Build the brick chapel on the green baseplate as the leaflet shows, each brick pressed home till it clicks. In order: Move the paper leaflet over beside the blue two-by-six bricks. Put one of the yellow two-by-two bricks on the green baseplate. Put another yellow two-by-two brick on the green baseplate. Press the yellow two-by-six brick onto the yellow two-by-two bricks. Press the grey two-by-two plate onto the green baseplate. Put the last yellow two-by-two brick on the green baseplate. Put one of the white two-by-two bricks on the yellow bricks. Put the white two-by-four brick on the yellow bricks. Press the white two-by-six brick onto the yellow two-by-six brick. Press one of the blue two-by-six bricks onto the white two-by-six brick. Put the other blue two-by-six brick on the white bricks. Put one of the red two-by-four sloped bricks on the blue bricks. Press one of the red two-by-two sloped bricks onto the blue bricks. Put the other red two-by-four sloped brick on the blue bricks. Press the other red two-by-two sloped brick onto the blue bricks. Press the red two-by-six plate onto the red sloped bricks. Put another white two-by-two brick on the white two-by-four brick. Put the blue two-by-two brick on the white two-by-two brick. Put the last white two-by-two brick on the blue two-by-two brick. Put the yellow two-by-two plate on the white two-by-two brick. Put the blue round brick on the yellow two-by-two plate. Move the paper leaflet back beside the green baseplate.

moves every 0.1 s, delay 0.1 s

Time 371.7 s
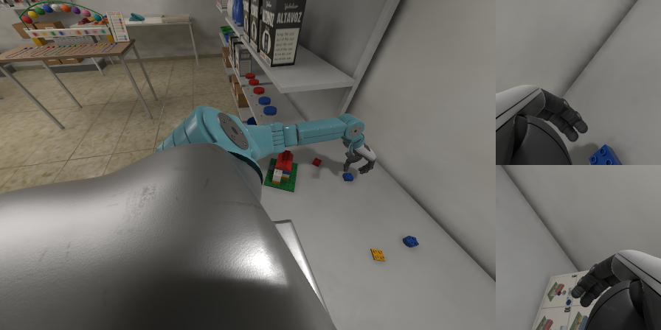C549 R612585182500600500587500549050t515514624i521580625m504579625e549540110 L607629362500600500400500506047t515484624i524422625m507422625e514579349 E578549

L499521500
L499517500
L500511500
L500505500
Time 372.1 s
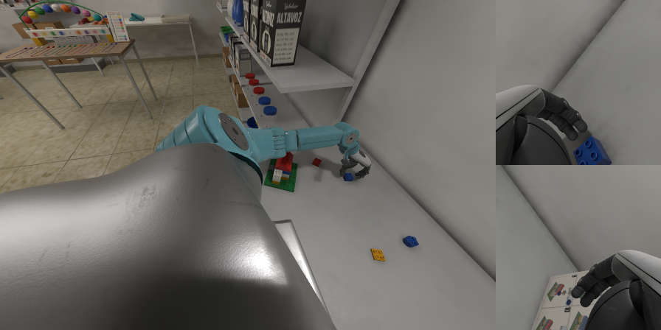C549 R612585182500600500587500549050t515514624i521580625m504579625e549540110 L607637362500600499400500506049t515485624i524421625m507421625e515581347 E578549

L500502500
hold
hold
hold
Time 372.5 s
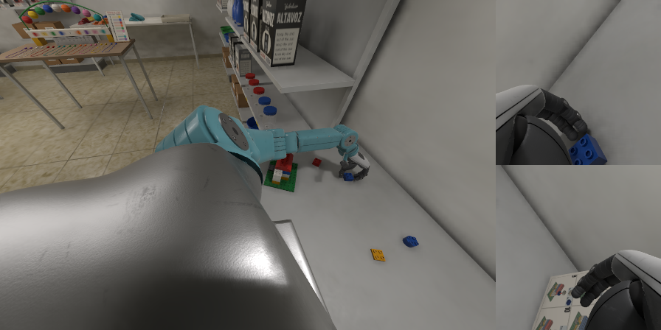C549 R612585182500600500587500549050t515514624i521580625m504579625e549540110 L607639362500600500400500506049t515485624i524421625m507421625e515582346 E578549

Lt500494500i500506500m500505500
Lt500489500i500511500m500511500
Lt500488500i500512500m500512500
Lt500490500i500507500m500511500
Lt500498500i500505500m500505500
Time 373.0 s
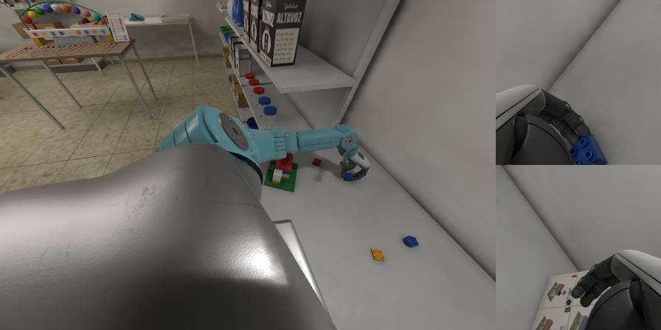C549 R612585182500600500587500549050t515514624i521580625m504579625e549540110 L607639362500600500400500506029t515476624i524432626m507431625e515582346 E578549

Lt500495499i499504499m499502499
Lt502481494i498510497m499508496
Lt503468488i498515495m499513494
L500496500t504466486i498516494m499515493
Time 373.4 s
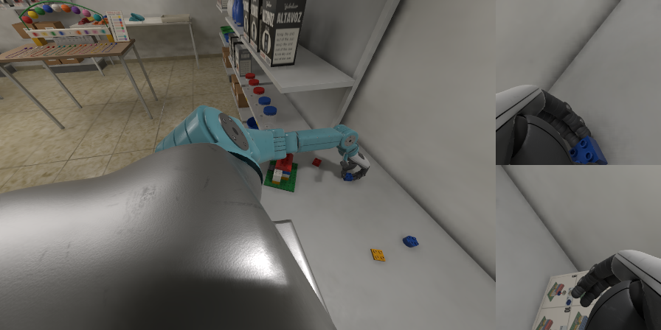C549 R612585182500600500587500549050t515514624i521580625m504579625e549540110 L607639362500600500400500506026t515475624i523433625m506433625e515582346 E578549

L500490500t504466487i498519494m499517493
L500480501
L498470500
L492461499t503468488i498518495m500516494
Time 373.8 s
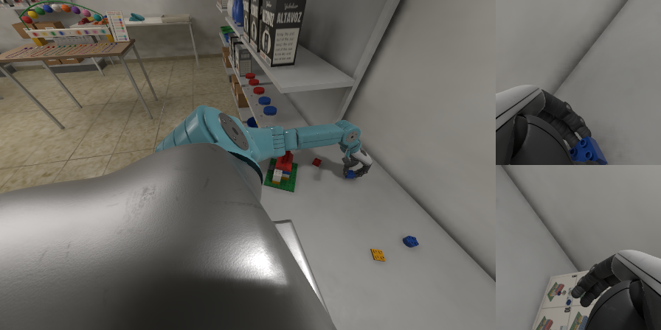C549 R612585182500600500587500549050t515514624i521580625m504579625e549540110 L607633362500600500400500506025t515474624i524434625m506433625e514580348 E578549

L484456499500501501500t503471489i498516495m500514495
L473459498500502501500t502473490i498515495m500513495
L462466497500503500500t502476492i497513495m499512495
L453476497499504500500t502478493i498512496m499511496
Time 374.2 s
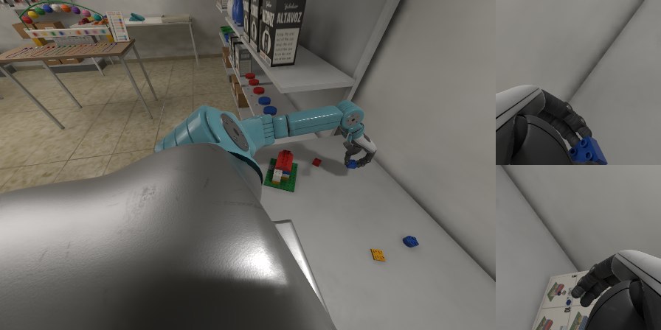C549 R612585182500600500587500549050t515514624i521580625m504579625e549539110 L598615361500600501400500508025t515474624i525434626m507433625e506575355 E578549

L448486497499505501500t503479494i498511497m499510496e447474521
L451493496499504501500t503478493
L457497496499504501500t503477493i498512497m500511496
L462498498499503500500t502475492i498514496m500512496e464448513
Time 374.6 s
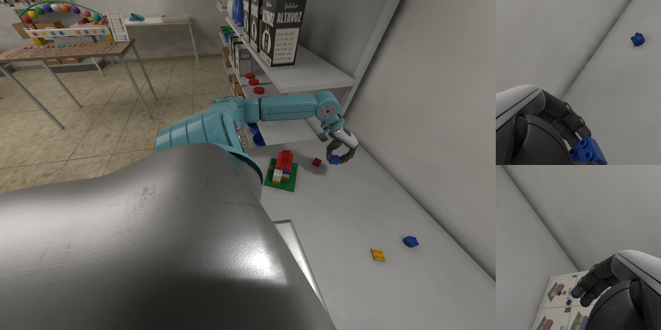C549 R612585182500600500587500549050t515514624i521580625m504579625e549539109 L576609359500600500401500514026t515474624i524433626m506433625e481561364 E578549

L468499495499504500500t502472490i498516495m500514495e479425513
Re500499499 L473499495e495416507
L474499498499502501500i498515495e500431500
L475498502t503473491
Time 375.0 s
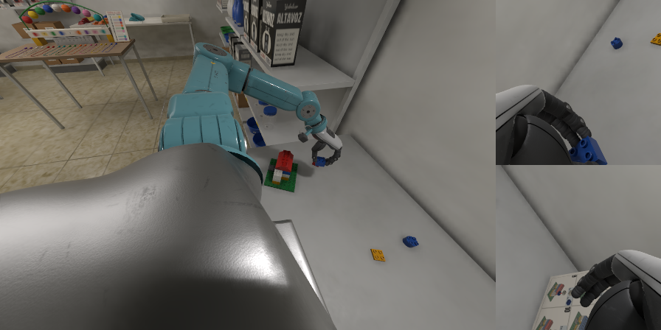C549 R612585182500600500587500549050t515514624i521580625m504579625e549539110 L565609358500600500402500518025t515474624i524434626m507433625e476537368 E578549

L474499500500502500500
L464499497500504500500
L453499496500504500500t503474492i498513496m499512495
L447501496500504500500
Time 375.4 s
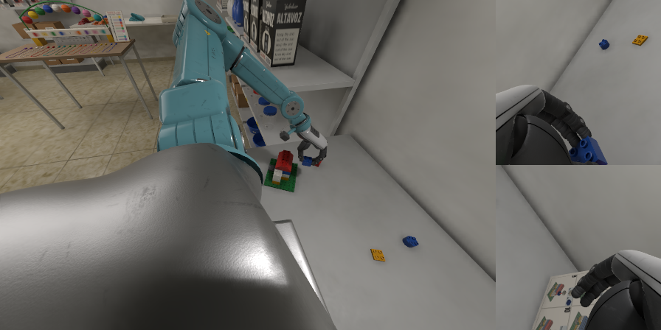C549 R612586182500600500587500549050t515514624i521580625m504579625e549539110 L552609357500600500402500522025t515474624i524434625m507433625e473519365 E578549

L447504496499504501500t503475492
L456510495499504501500
L468515496499504501500
L482516498
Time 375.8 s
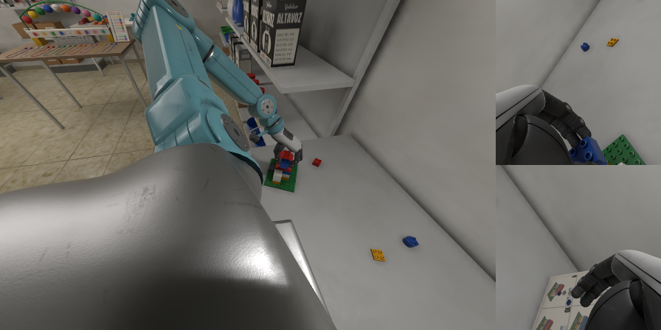C549 R612585182500600500587500549050t515514624i521580625m504579625e549539110 L532611355501600500404501527026t515475624i524434625m507434625e458515359 E578549

L492514500
L498508500
L500503500
hold
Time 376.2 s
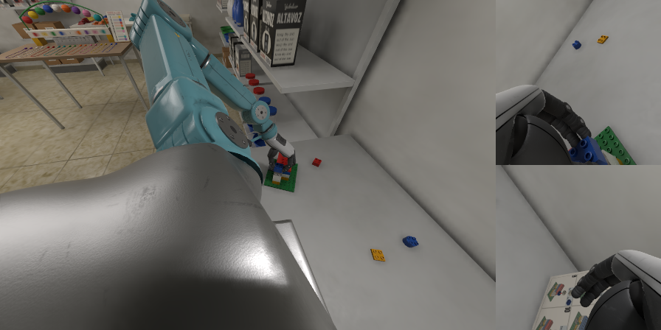C549 R612585182500600500587500549050t515514624i521580625m504579625e549539109 L528616355500600500404500528026t515475624i524434625m507434625e455518359 E578549

hold
L502501502500499500500
L503503504500497500500
L503507503
L501511501
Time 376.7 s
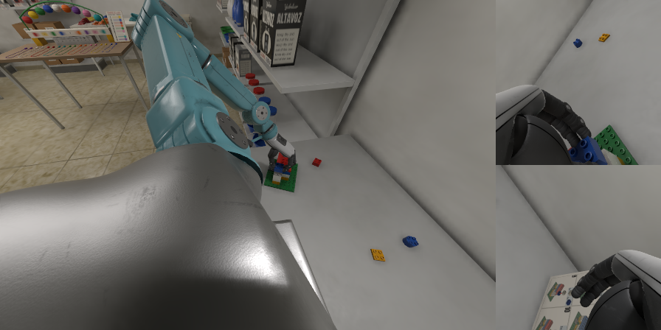C549 R612585182500600500587500549050t515514624i521580625m504579625e549539110 L529616356500600500404500526026t515475624i524434625m507434625e456518360 E578549

L500512501
L500510502
L500506501
L500503501
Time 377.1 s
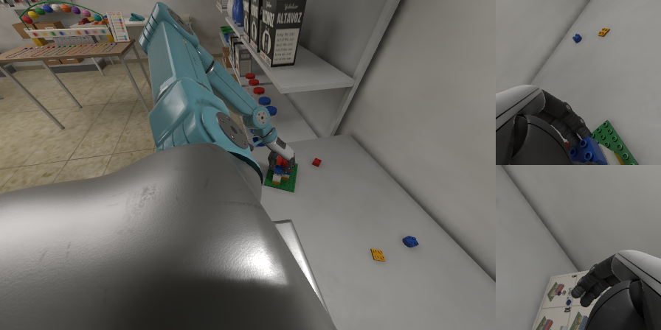C549 R612585182500600500587500549050t515514624i521580625m504579625e549539110 L529621356500600500403500526026t515475624i524434625m507434625e458522361 E578549

hold
L500500501
L500500501
L499500500
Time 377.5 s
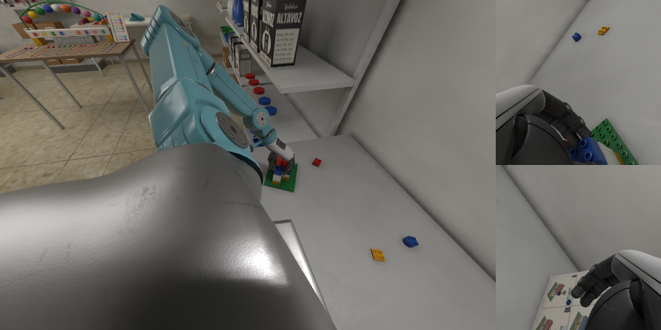C549 R612585182500600500587500549050t515514624i521580625m504579625e549539110 L529622357500600500403500526026t515475624i524434625m507434625e458522361 E578549

L499501499
L500501498
hold
L501501499t504474491
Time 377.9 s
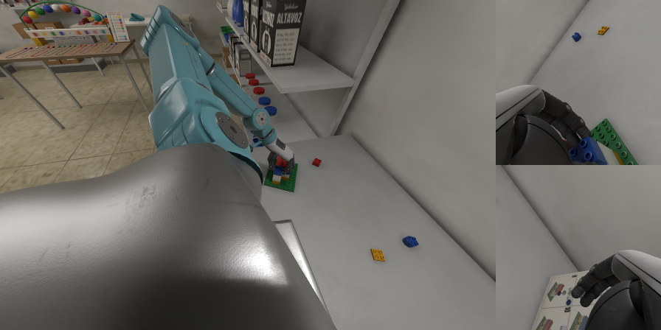C549 R612585182500600500587500549050t515514624i521580625m504579625e549539110 L529622357500600500403500526026t515475624i524434625m507434625e458522361 E578549

L502501500
L502501501
L500501501
hold
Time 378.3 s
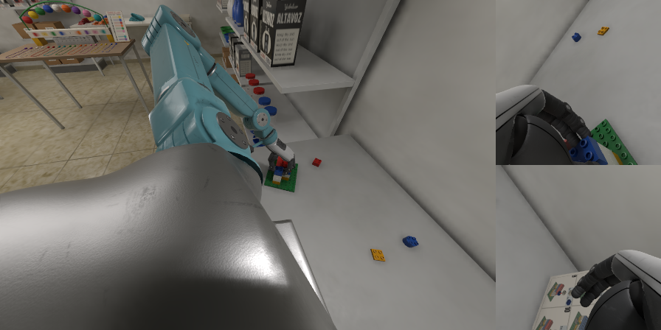C549 R612585182500600500587500549050t515514624i521580625m504579625e549539110 L530622357500600500403500526026t516475624i524434625m507434625e458522362 E578549

hold
L499502500t504469489i498516495m498515494
L499504500t504466487i498517494m498516493
L499506501t504466486i498518494
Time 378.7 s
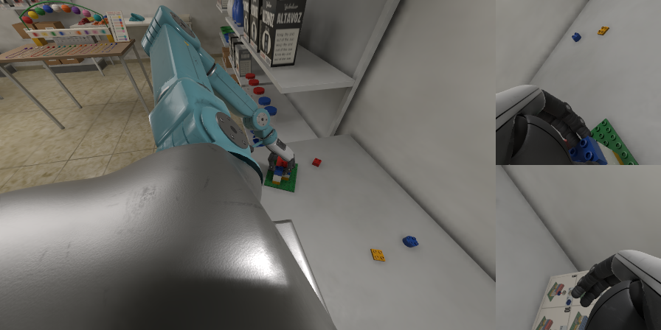C549 R612586182500600500587500549050t515514624i521580625m504579625e549539110 L530622357500600500403500526025t515474624i524434625m506434625e458523362 E578549

L499507501
L499508502t505465486
L499508502
hold
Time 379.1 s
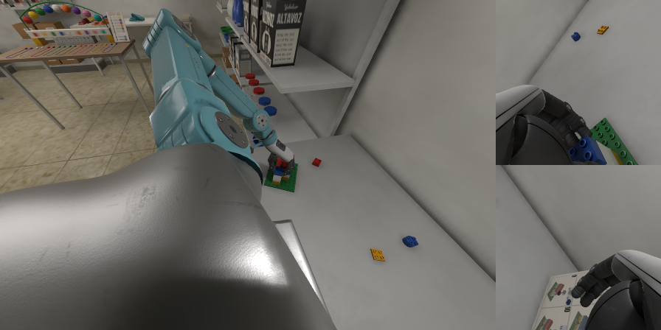C549 R612586182500600500587500549050t515514624i521580625m504579625e549539110 L530623357500600500403500526025t515474624i524434625m506434625e458524362 E578549

Lt504466486
L499505501
L499504501
L499502500
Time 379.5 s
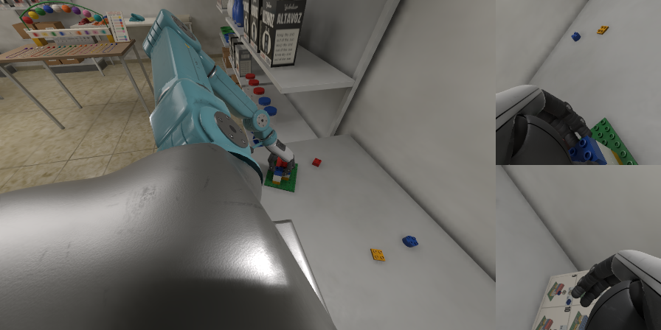C549 R612586182500600500587500549050t515514624i521580625m504579625e549539110 L530623357500600500403500526025t515474624i524434625m506434625e458524362 E578549

L499501500
L499501500
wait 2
Lt502482495i498509497m500509497
L499500500t501500500i500501500m500501500
Lt500501500i500499500m500499500
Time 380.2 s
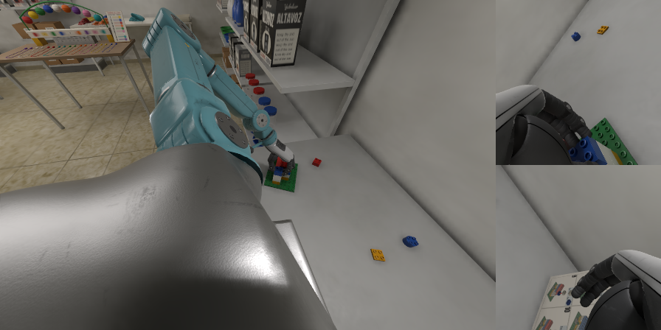C549 R612585182500600500587500549050t515514624i521580625m504579625e549539110 L530623357500600500403500526026t515475624i524434625m506433625e458523362 E578549

Lt500501500i500498500m500498500
Lt500501500i500498500m500498500
Lt500502500i500497500m500498500
Lt500508500i500492500m500492500
Lt500507500
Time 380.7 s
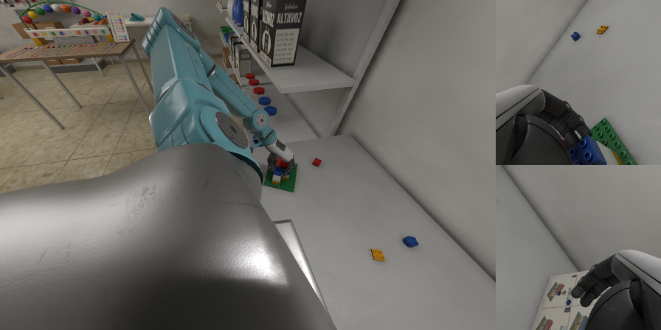C549 R612585182500600500587500549050t515514624i521580625m504579625e549539110 L529623357500600500403500526033t515478624i524430626m506430625e458523362 E578549

Lt500504500
hold
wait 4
L500497500
L500493500
